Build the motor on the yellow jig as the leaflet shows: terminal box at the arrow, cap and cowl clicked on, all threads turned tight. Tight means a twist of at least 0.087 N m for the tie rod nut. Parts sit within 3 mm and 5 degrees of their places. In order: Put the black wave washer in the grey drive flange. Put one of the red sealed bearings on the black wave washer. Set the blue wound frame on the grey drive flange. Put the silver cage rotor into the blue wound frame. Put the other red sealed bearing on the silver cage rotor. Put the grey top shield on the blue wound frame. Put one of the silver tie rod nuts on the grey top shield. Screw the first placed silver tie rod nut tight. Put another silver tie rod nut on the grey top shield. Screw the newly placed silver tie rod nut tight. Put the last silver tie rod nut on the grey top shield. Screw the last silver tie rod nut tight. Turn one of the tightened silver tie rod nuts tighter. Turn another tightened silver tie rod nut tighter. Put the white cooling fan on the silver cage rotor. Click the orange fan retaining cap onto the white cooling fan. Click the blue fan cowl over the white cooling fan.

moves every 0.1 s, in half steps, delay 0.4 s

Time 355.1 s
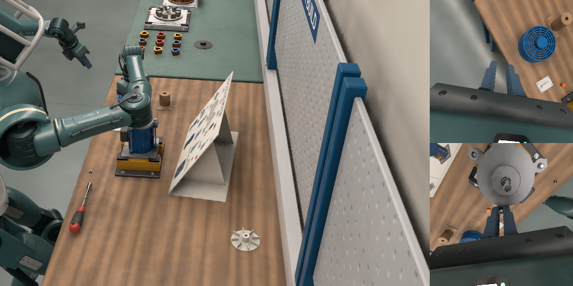C535 R446763665501600501434502425009e458714590 L392763746534586537574500432020e299724730

R500500500
hold
hold
hold
hold
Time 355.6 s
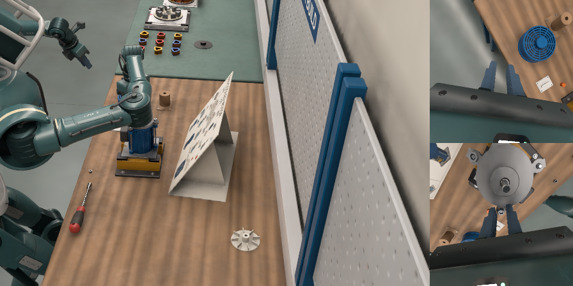C535 R446763665501600501434501425020e458714590 L392763746534586537574500432020e299724730

hold
hold
R498500502
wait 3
R500500498500464500500 L504500496500506500500
R500500500500428500500 L512502493500514500500
R500498500500412500500 L533506480498522502500
R500498500500410500500 L554510465498530502500
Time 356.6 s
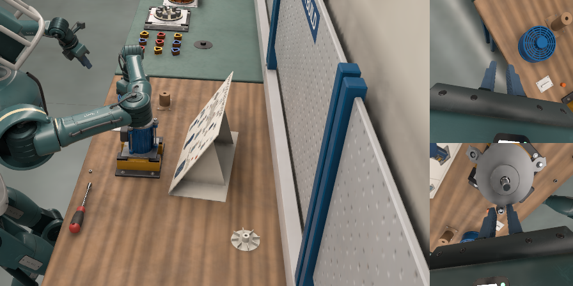C535 R446763665501600501434501425020e458714591 L392763746534586537574500432020e299724730

R502498500500410500500 L571516444498534502500
R502498500500410500500 L578520428498532502500
R500498500500408500500 L575522416498530504500e579520520
R500496500500414500500 L567524410500528502503
R500480500500446500500 L555524403500526502500
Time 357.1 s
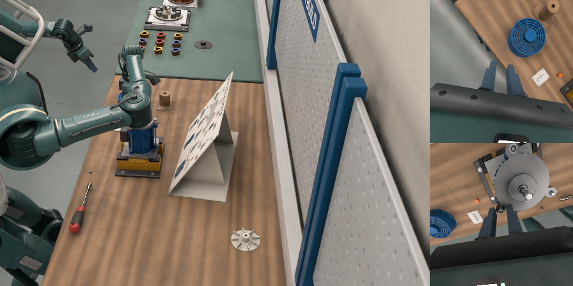C535 R446763665501600501494501400020e458714591 L400764740539587530560500420020e303726732

R500460498 L546526396498526502500
R504438492502500496500 L536524392498526502500
R511428483504506492500 L526526391500524502500
R522434461507510490500 L516528389500522502500
R531450440509512488500 L508528388498522502500e567520488
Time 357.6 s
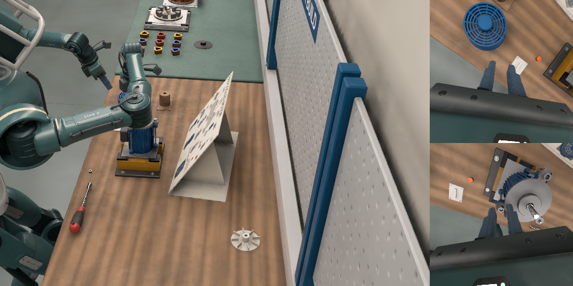C535 R446760665501600501556500417020e458714591 L418770717543588518537500407023e323732736

R541472418509512486500 L500526388498522502500
R545486406507510486500 L492526387500522502500
R550500399505510488500 L482530389500520502500
R550506397505510488500 L478530391500520502500
R548514396505508490500 L472530394500522502500
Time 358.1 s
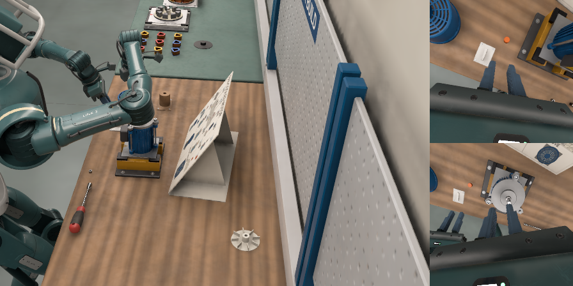C535 R451744655510599506550500413020e459706582 L423778688544589507517500401023e342738735

R548518398505508490500 L466532394500524502500
R550524399503508490500 L462534398500524502500e560534457
R548526398503508490500 L459536402500524502500e557534453
R548526398503508490500 L459538414500526502500
R548528398505508490500 L464538430500528504500
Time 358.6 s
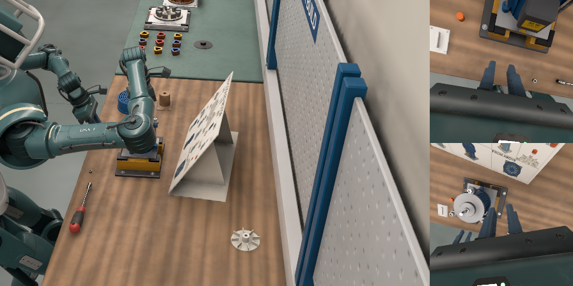C535 R465746626522597511542501409020e462710547 L416786656543590498495501400023e363748725

R548530400503508490500 L474532455500524504500
R548532400503508488500 L487524475500518502500
R548534400503508488500 L494514492
R545534402505510486500 L498504498
R543532408505512484500
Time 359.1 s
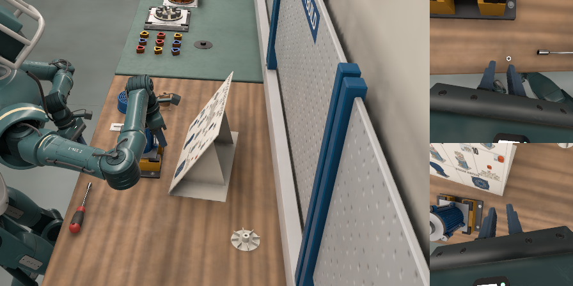C535 R478753599531594512535501406020e453717519 L407796636540591489472501404023e373756715

R541528418505512484500
R529518444503510486500
R516510467503508488500
R507504488
R502502496500502498500
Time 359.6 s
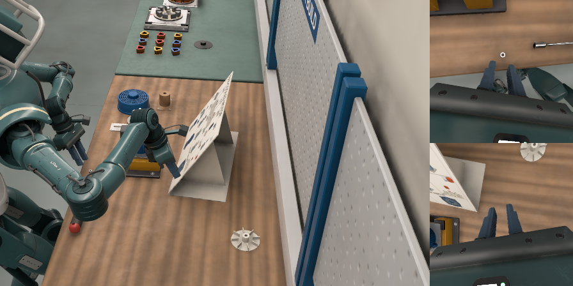C535 R489761577542590513527501404020e439722502 L406797634539591488469500405023e373757715

hold
hold
L506504498500494500500
L512508495500488500500
L519512491498482500500
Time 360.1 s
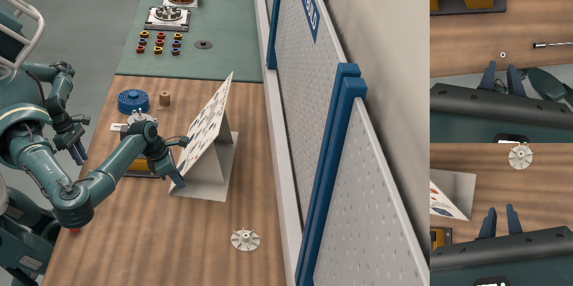C535 R492763571549586512523501403020e432723497 L406797634539591488469500405023e373757715

L523516491498478500500
L520514493500478500500
L516512495500482500500
L512512497500490500500
L510516499500496500500
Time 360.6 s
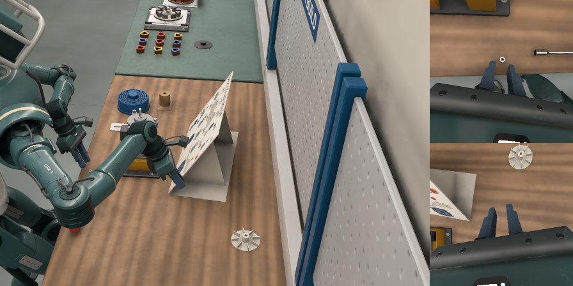C535 R492763571549586512523501403020e432723497 L409799633540591491478500402023e374759712

L510518499
L508518498
L504512498
hold
hold
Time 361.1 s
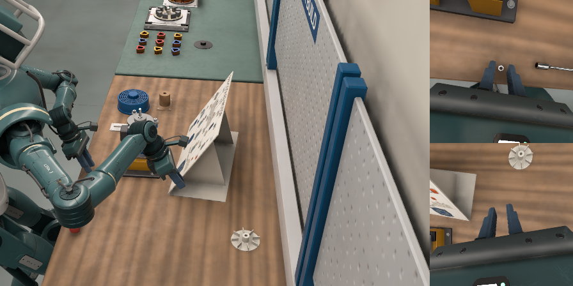C535 R492763571549586512523501403020e432723497 L412803632540591495489500401023e376763708

L500500500500500500477
hold
hold
hold
hold
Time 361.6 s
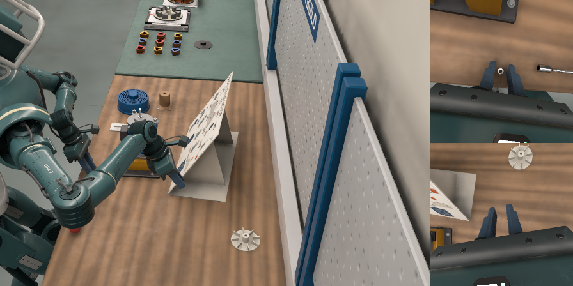C535 R492763571549586512523501403020e432723497 L413805632540591495489500401023e376763708

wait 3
L502482502
L504462502
L508436502
L514418505e532458500
L524404509
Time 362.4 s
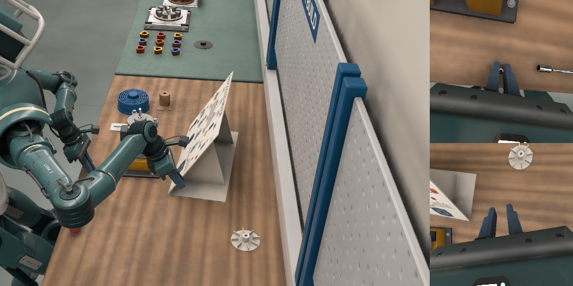C535 R492763571549586512523501403020e432723497 L413805632540591495489500401009e376763708

L531400512500502500500
L541404514e532416510
L549408519500502500500e525412513
L559412523
L563420525500502500500
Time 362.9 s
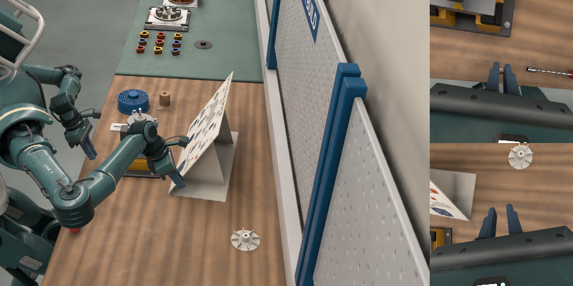C535 R492763571549586512523501403020e432723497 L416788633541591495489500401009e382755708

L563434523
L559448521500502498500
L549470519500502498500
L537490514
L520500507500502500500
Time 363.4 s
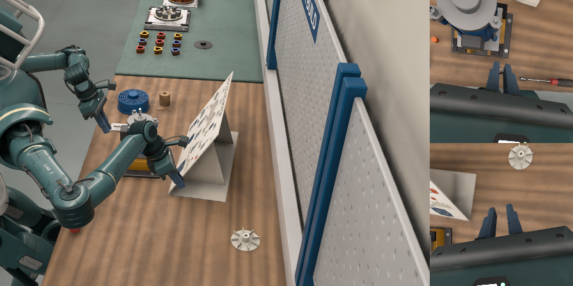C535 R492763571549586512523501403020e432723497 L432762639540591494487499401009e388735710

hold
L500500502
hold
hold
hold
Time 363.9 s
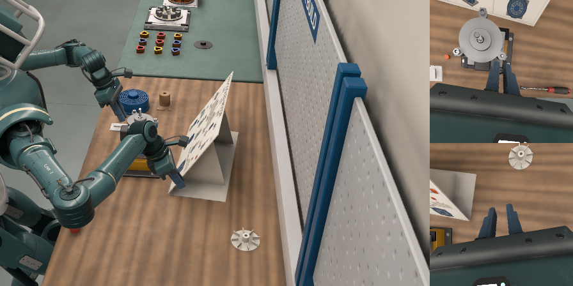C535 R492763571549586512523501403020e432723497 L441757643540591494486500401009e389733710

hold
L500502498
hold
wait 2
L512500499
L524502497
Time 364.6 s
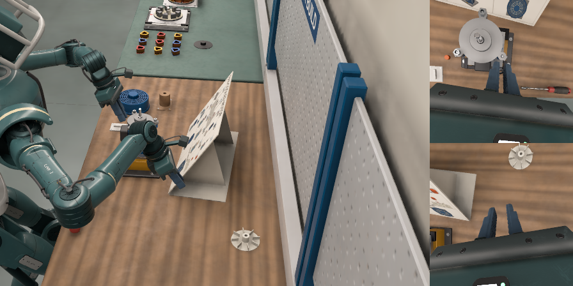C535 R492763571549586512523501403020e432723497 L441757643540591494485500401009e388733710

L530506496
L530506496
L522510497
L510512499
L502510500
hold
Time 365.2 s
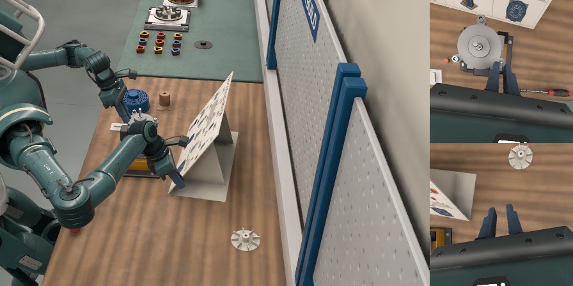C535 R492763571549586512523501403020e432723497 L445758642540591494485500401009e390733708

hold
hold
L500502500
L500506500
L500510500
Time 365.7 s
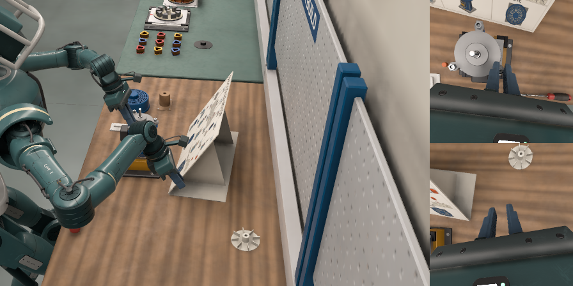C535 R492763571549586512523501403020e432723497 L448760642540591494485500401009e391733707

L500510500
L500500500
hold
hold
hold
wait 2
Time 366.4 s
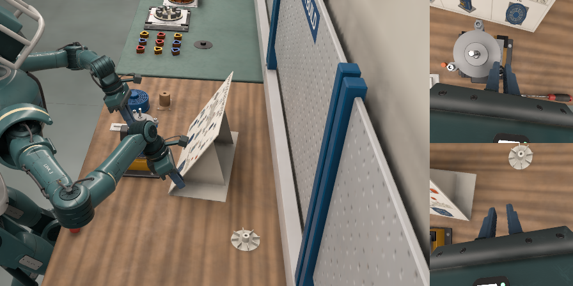C535 R492763571549586512523501403020e432723497 L448761642541591494485500401009e390734707

L500500500500500500510
L500500500500500500509
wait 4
L500500500502500504500
L498500500501500510500
L496500500503500518500
L496502500505500526500
L496502500504500530500e521470475
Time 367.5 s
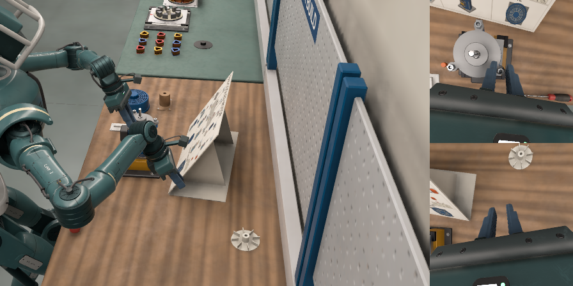C535 R492763571549586512523501403020e432723497 L448761642541591494485500401018e390734707

L496502500504500532500e519462477
Re500500498 L496502502504500532500e517456477
L496502500504500528500e517460477
L496502500503500520500e511468481
L498502500501500514500
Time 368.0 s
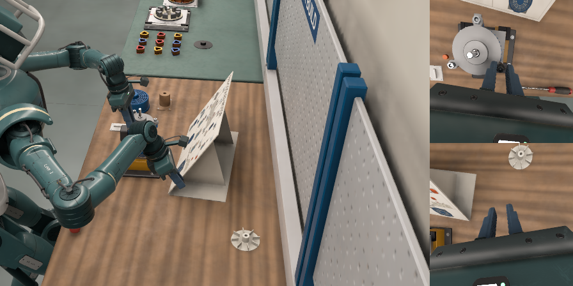C535 R492763571549586512523501403020e432723497 L447761642521598497486500401018e395728702

hold
L500500500
hold
hold
L500500502502498500500e498486502
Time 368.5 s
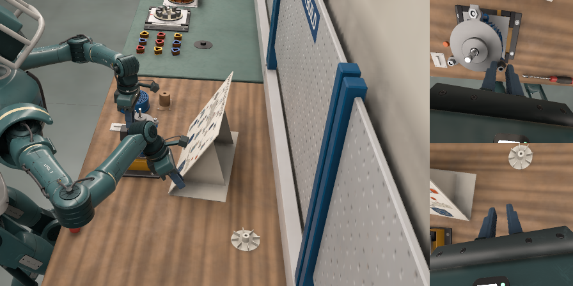C535 R492763571549586512523501403020e432723497 L447762642501600499486499401018e398722697

L500500502502492500500e498478502
L500498502500460500500e496474504
L500500500500426500500
L500500500500408500500
L500500498500406500500
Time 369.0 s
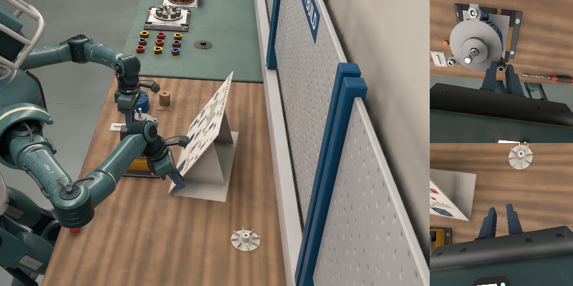C535 R492763571549586512523501403020e432723497 L446762642501600500486500401018e398721698

L498500500500404500500
L498500500500404500500
L500500500500404500500
L500500500500404500500
L500500500500404500500
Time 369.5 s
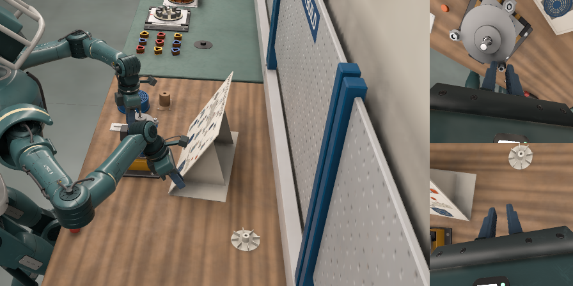C535 R492763571549586512523501403020e432723497 L447762642500600500546500411018e397717698

L500500500500404500500
L500500500500404500500
L500500500500410500500
L500500500500442500500
hold
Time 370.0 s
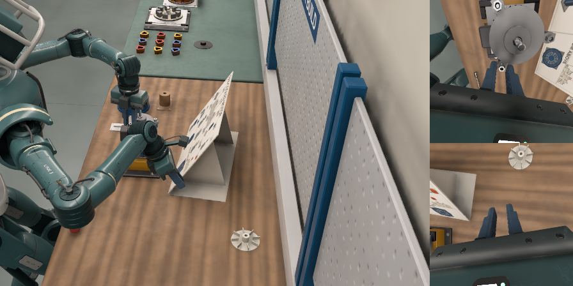C535 R492763571549586512523501403020e432723497 L446762642500600500598500478018e397716698

L500500500500496500500
L500500500500500500482
hold
hold
hold
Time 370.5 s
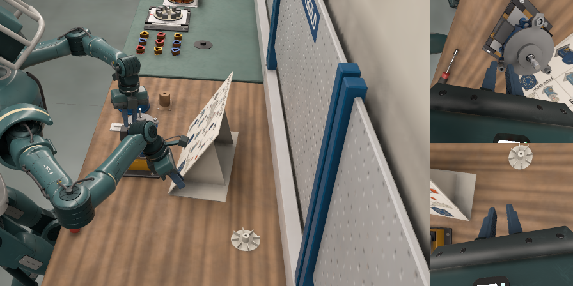C535 R492763571549586512523501403020e432723497 L446762642500600500593500537018e397715698

L500500500500508500500
L500500500500542500500
L500500500500580500500
L500500500500602500500
L500500500500606500500
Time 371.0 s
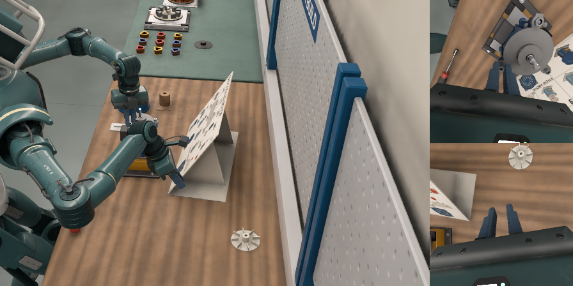C535 R492763571549586512523501403020e432723497 L446762642500600500593500537009e397715698

L500500500500606500500
L500500500500606500500
L500500500500606500500
L500500500500606500500
L500500500500606500500
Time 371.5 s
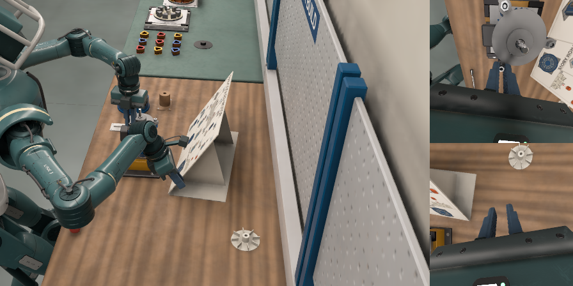C535 R492763571549586512523501403020e432723497 L446762642501600500596500471009e397716698

L500500500500606500500
L500500500502606500500
L500500500502606500500
L500500500500606500500
L500500500500606500500
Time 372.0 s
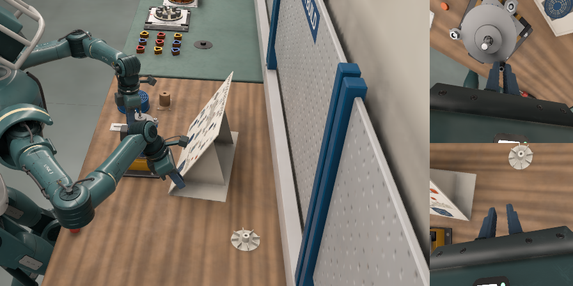C535 R492763571549586512523501403020e432723497 L447762642501600500522500402009e397717698

L500500500500608500500
L500500500500608500500
L500500500500606500500
L500500500500606500500
L500500500500606500500
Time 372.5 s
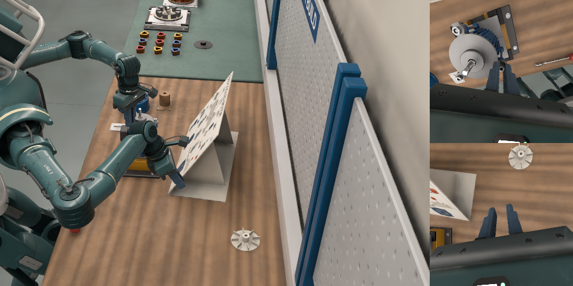C535 R492763571549586512523501403020e432723497 L447762642501600500440500420009e397718698

L500500500500606500500
L500500500500606500500
L500500500500606500500
L500500500500606500500
L500500500500606500500
